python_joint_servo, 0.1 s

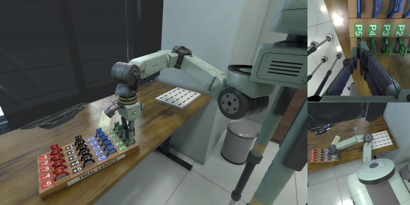R joints 34 104 -84 126 -75 87 21, 558 193 82, 0 0 -100, 95 -33 0, 3. Torso joints 580. Base. Camera 237 523 451, 49 -75 -44, -83 -55 2
arm.servo_j([0.600, 1.808, -1.462, 2.191, -1.315, 1.520, 0.360])
arm.gripper.move(0.003)
torso.move(0.580)
base.move(0.000, 0.000, 0.000)

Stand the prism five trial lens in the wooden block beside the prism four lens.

arm.servo_j([0.599, 1.802, -1.475, 2.194, -1.327, 1.512, 0.362])
arm.gripper.move(0.015)
